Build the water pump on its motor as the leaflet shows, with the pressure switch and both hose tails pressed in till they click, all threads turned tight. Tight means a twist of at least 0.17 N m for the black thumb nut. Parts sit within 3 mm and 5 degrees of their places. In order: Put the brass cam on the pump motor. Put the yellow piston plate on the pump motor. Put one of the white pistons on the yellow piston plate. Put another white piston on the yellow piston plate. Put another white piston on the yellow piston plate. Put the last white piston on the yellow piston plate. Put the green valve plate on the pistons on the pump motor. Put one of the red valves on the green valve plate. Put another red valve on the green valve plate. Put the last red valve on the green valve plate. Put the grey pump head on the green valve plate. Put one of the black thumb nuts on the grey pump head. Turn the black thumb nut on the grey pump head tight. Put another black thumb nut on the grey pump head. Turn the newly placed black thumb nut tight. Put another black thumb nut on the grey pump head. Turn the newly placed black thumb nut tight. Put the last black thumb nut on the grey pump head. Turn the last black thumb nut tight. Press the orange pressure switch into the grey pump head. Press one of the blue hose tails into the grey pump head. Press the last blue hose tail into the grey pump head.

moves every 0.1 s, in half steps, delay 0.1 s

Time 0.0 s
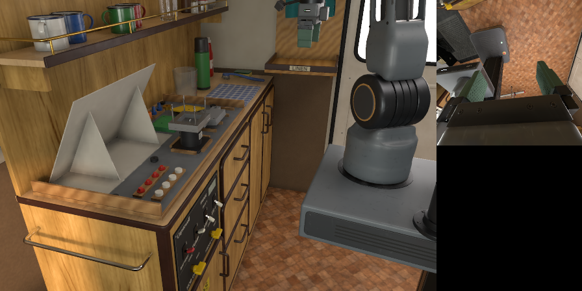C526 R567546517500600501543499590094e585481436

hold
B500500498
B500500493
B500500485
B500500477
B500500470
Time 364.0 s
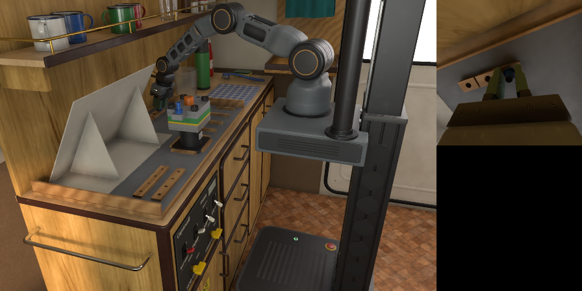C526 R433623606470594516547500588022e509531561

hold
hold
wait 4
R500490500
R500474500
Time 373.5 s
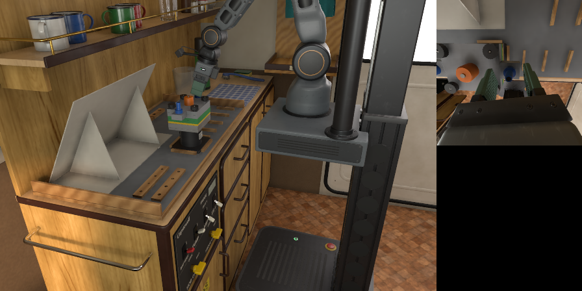C526 R480589544466594505514500599050e554482527

R500488500
R500464500
R510448498
R524446493
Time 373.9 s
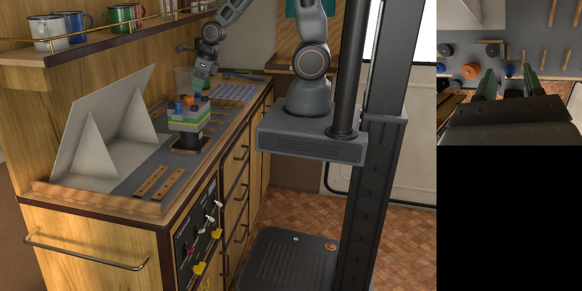C526 R480584544466594505514500599050e557481526

R543456488
R559468481
R561476481
R553482484
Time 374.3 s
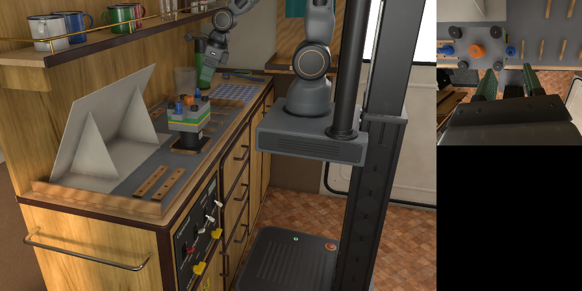C526 R491575540466594505514500599050e572480522

R536488488
R516496495
hold
hold
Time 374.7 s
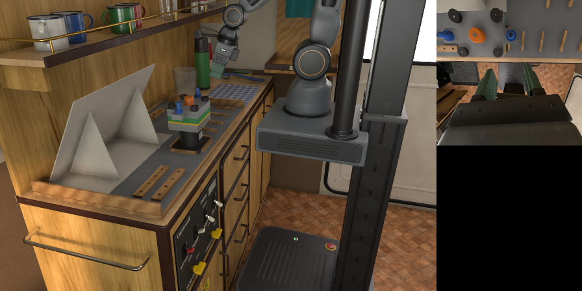C526 R497573538466594505514500599050e583481520

R500500500
hold
hold
hold
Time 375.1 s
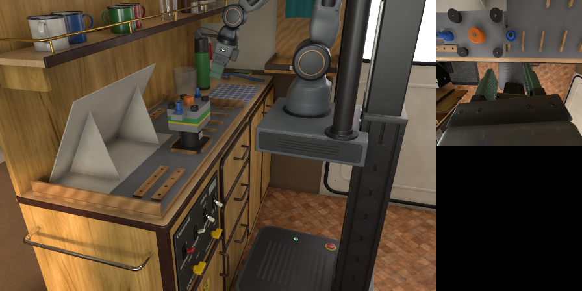C526 R497573538467594505514500599050e583481520

hold
hold
hold
hold
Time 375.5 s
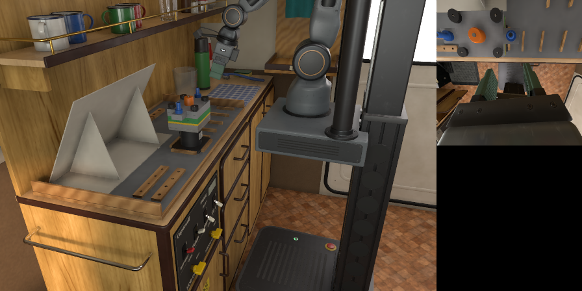C526 R497573538467594505514500599050e583481520

done
